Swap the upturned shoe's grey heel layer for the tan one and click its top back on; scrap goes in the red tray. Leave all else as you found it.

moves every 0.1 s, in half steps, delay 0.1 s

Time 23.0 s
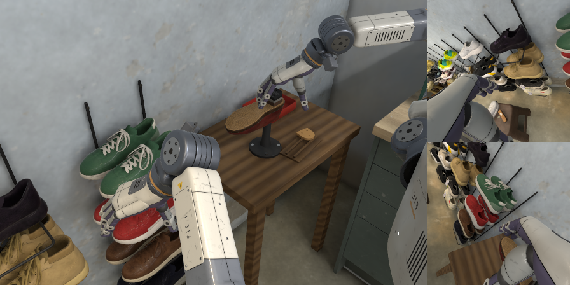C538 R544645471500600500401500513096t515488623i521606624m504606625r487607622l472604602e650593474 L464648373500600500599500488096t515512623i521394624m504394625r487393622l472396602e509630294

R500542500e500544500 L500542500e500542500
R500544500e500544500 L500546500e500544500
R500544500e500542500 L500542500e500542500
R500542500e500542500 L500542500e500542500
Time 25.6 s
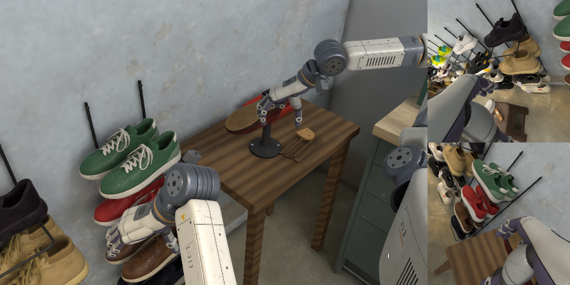C538 R544660479500600500402500521077t515500624i524590625m506594625r490540566l479539559e651608473 L464662372500600500599500487096t515512623i521394624m504394625r487393622l472396602e509645295

R505504619500540500500m500495500e482482499
R505504619501538499500t500506500i500497500m500497500e476482502
R505502619501538499500t501519499i499490500m500492499r500500498l500500498e470484508
R504504617503538500500t499500500i499500500m500499500r500499500l500500501
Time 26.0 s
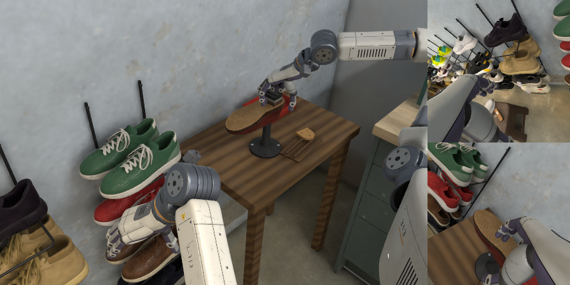C538 R546661505500600499413501549065t515508624i524587625m506588625r490540566l479539559e646605474 L464662373500600500599500487096t515512623i521394624m504394625r487393622l472396602e509645295

R505504619501538501500t500495500i500503500r500500501l500500501
R505504605501534501500r500500501l500500501
R505502585500528500500
R501500554501518499500
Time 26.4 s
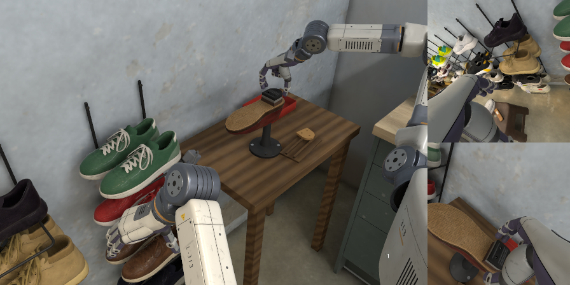C538 R547661526500600499426500567065t515508624i523587625m506587625r490540566l479539560e641605477 L464662373500600500599500487096t515512623i521394624m504394625r487393622l472396602e509645295

R499500524
R500500506
hold
hold
